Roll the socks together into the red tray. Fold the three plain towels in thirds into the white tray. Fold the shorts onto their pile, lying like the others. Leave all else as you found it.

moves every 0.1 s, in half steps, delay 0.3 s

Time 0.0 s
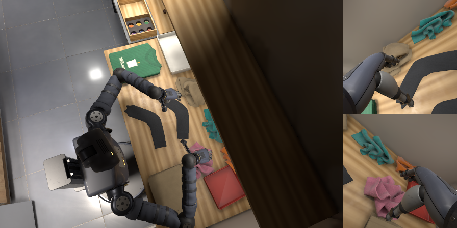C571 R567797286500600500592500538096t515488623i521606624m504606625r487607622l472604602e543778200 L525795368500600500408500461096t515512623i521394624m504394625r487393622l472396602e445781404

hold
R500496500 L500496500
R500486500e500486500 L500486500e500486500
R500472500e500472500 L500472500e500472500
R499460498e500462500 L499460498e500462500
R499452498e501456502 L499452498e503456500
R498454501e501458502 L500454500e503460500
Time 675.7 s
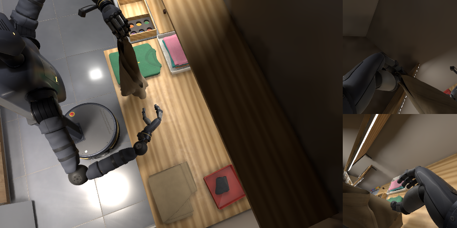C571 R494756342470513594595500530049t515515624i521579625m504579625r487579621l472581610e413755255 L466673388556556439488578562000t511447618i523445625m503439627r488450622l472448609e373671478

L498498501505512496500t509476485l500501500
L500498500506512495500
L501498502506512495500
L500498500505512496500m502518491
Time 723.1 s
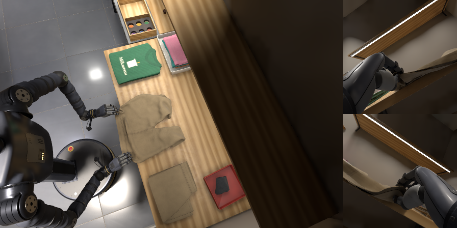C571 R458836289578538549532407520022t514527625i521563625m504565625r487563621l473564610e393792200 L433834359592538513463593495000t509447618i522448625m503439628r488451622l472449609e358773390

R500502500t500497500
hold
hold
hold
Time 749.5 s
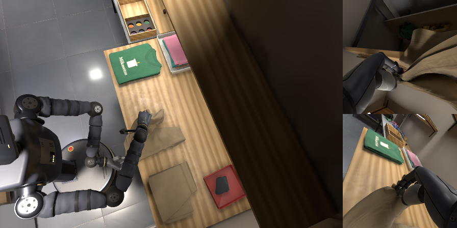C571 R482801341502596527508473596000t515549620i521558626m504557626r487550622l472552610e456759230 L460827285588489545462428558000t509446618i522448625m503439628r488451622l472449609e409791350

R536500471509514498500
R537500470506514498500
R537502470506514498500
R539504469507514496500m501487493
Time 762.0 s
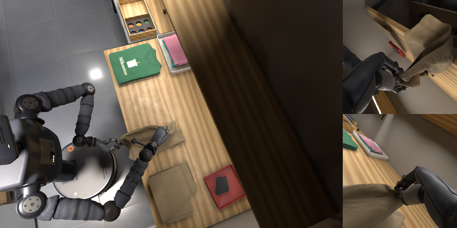C571 R512800322527587542546450573000t515550620i522556626m503557626r487550622l473551610e451772214 L447808308583512554451468581000t509446618i522448625m503439628r488451622l472449609e395788380

R503522470503506497500 L502534477515504502500e513510473
R503524470502506499500 L502536477515504502500
R505522472503506500500 L502538477515502502500
R505522472502506499500 L500538479514502501500
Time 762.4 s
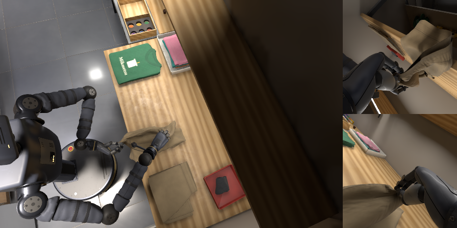C571 R513804316530586542548448571000t515550620i522556626m503557626r487550622l473551610e449776210 L448814304584508554453460579000t509446618i522448625m503439628r488451622l472449609e397789376

R503522473502506499500 L500538479514502501500
R503520473503506497500 L501536480515504502500
R503520473 L501538480515504502500
R503520476502504499500 L501538480514502501500
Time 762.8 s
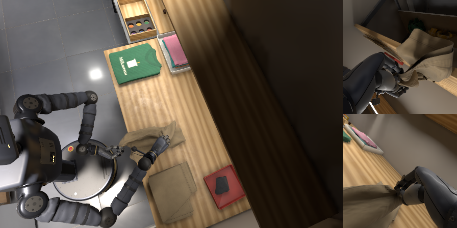C571 R514809310532585542551447568000t515550620i522556626m503557626r487550622l473551610e446780205 L448822299585503553455451575000t509446618i522448625m503439628r488451622l472449609e399793369

R503522476502506499500 L501538480514502501500e506510468
R502524477503506497500 L500538482514502501500
R502522477503506497500 L500538482515504502500
R500524476502506499500 L500538482515504502500
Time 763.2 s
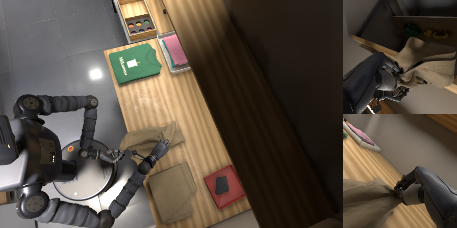C571 R515813305534584542552445565000t515550620i522556626m503557626r487550622l473551610e443783202 L448830295586498551457442569000t509446618i522448625m503439628r488451622l472449609e400796363

R500524476502504499500 L501538483514504501500
R500524479503504497500 L502536485514504501500
R503520482503504497500 L501532486513502502500
R499518487502504499500 L499526490510502502500
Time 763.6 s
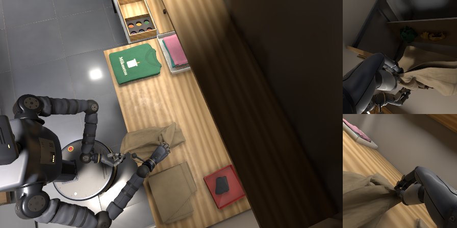C571 R516819300537583542554444562000t515550620i522556626m503557626r487550622l473551610e438788200 L449838291587493549459434563000t509446618i522448625m503439628r488451622l472449609e400798356

R499510490 L499518493506502500500
R499506496
hold
L500500500
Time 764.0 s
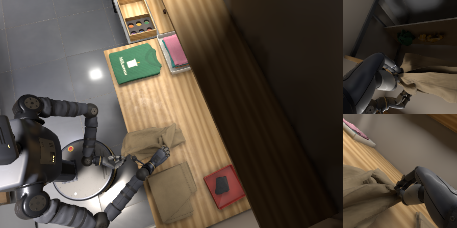C571 R516823296540581543555442560000t515550620i522556626m503557626r487550622l473551610e435791198 L449844288588490546461428558000t509446618i522448625m503439628r488451622l472449609e400801351

hold
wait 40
R496506498502502499500 L503510500503500500500
R492512494503502497500 L504520499
R489514494503502497500 L504524499503500500500e501502486
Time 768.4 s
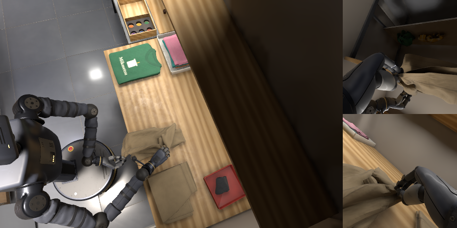C571 R516823296540581543555442560000t515550620i522556626m503557626r487550622l473551610e435792198 L449845288588490546461428558000t509446618i522448625m503439628r488451622l472449609e400801351

R491512492503500497500 L506524498503500500500
R490514495503500497500 L506524498503500500500
R492516494502502496500 L504526499503500500500
R490516495502502496500 L504524499503500500500
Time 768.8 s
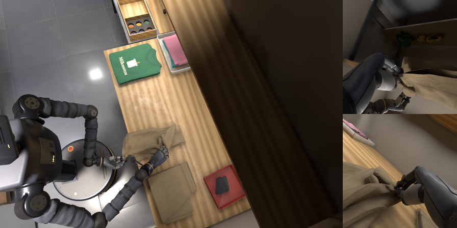C571 R514825295541580544555440558000t515550620i522556626m503557626r487550622l473551610e432794198 L450849287588488546461427556000t509446618i522448625m503439628r488451622l472449609e399802349

R491514492503502497500 L504524499503500500500
R489514494503500497500 L504524499
R490512495503500497500t506528483i497476488m502487494 L504522499503502500500e488512492
Rt504516491i498484493m502494496r500505501l499505500 L504514499
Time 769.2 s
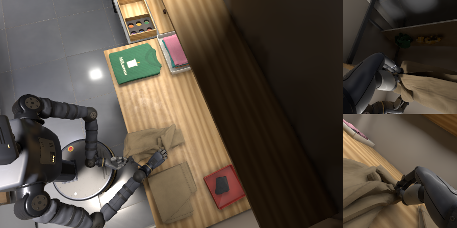C571 R513828293544578545554438557000t515550620i522556626m503557626r487550622l473551610e428798197 L451854287588487546461426555000t509446618i522448625m503439628r488451622l472449609e398803346

R497500500t501492501i499502498m501505498r500514501l498516501
Rt500475504i499514499m501513499r500518500l499518500
Rt500471505i499516500m500514500r501513499l501515499
Rt500476503i499513500r501509499l501509499
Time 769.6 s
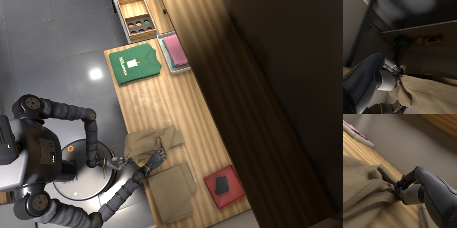C571 R511830292545577546553436556000t515550620i522556626m504558626r487553622l472554610e425800197 L452858287588487545461425554000t509446618i522448625m503439628r488451622l472449609e397805344

Rt500491501i499505500m500503500
Rt500499500i499500500r500503500
R502494499t501500500i500501500m500501500r500503500l500503500
R499484496502500499500
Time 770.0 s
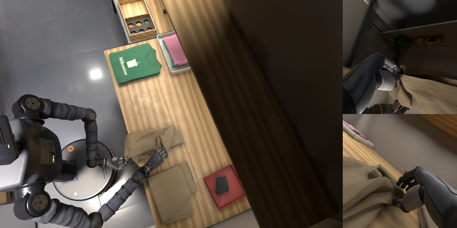C571 R511830292545577546553436556035t515521624i521572625m504572625r488570622l472572609e425800197 L452858287588487545461425554000t509446618i522448625m503439628r488451622l472449609e397805344

R495472488505500496500t500495500i501505500m500505500r500505500l500506500
R490462482508500493500
R485456476509500492500t500493500i500507500m500507500r500507500l500507500
R479458473509500489500t500495500
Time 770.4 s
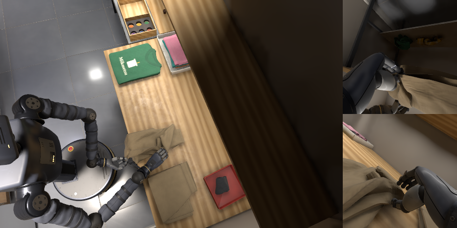C571 R511828292545576547553435555037t515521624i521573625m504573625r488573622l472576609e425800196 L452858287588487545461425554000t509446618i522448625m503439628r488451622l472449609e397805345

R472462468509502489500t500494500i500506500m500506500r500506500l500505500
R464466465512504489500t500494500i500505500m500505500r500506500l500505500
R458472465514504488500t500494500i500505500m500506500r500506500l500505500
R454480466511502488500t500495500i500505500m500505500r500505500l500504499
